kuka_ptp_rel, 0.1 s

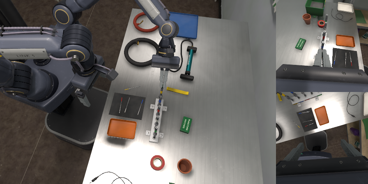R joints -21 13 1 88 -19 87 24, 415 -162 337, 0 0 -100, 0 -100 0, 110. L joints 9 48 26 75 4 46 -72, 610 24 190, 18 -68 -71, -97 -26 0, 2. Torso joints 525. Camera 679 -419 939, -18 44 -88, 93 37 -1

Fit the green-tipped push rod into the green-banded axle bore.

L: PTP_REL {A1 -0.44, A2 -0.76, A3 0.01, A4 -0.63, A5 0.02, A6 1.14, A7 0.74}
L: GRIP(0.3)
